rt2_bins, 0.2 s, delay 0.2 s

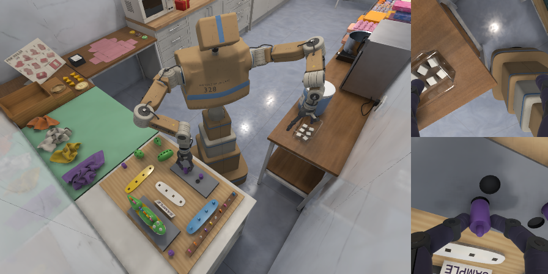R 390 -326 870, 21 -17 -96, 61 79 0, 19, tips 0 -18 145, 0 18 146. L 431 359 1041, 0 0 -100, 0 -100 0, 126, tips 0 75 146, 0 -74 147. Base. Camera 997 -312 1915, -60 13 -79, 29 96 -7

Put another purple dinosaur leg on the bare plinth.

0 128 128 125 128 128 128 247 128 128 128 128 128 128 128 128 128 128 128 128 0 128 128 128 128 128 128 128 128 128
